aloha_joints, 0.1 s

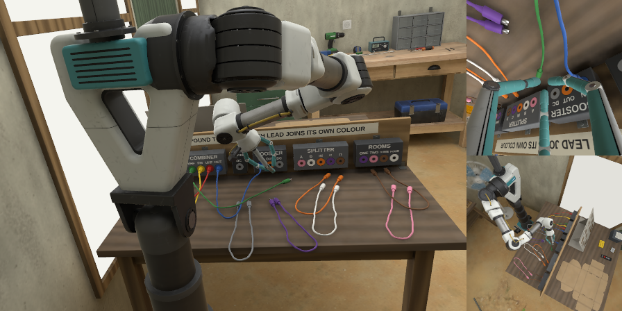R joints 72 28 -110 110 36 -92 69, 575 -115 83, 45 -33 -83, 84 48 26, 16, tips 0 -15 200, 12 7 200, -13 7 199. Torso joints 483. Base. Camera -497 -338 616, 87 29 -40, 27 -96 -11
[1.251, 0.490, -1.917, 1.928, 0.633, -1.607, 1.196, 0.09, 0.000, -0.015, 0.200, 0.012, 0.007, 0.200, -0.013, 0.007, 0.199, 0.483, 0.000, 0.000, 0.000]

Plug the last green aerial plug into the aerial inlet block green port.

[1.240, 0.490, -1.912, 1.904, 0.629, -1.617, 1.241, 0.09, 0.000, -0.014, 0.200, 0.013, 0.007, 0.200, -0.013, 0.008, 0.200, 0.483, 0.000, 0.000, 0.000]
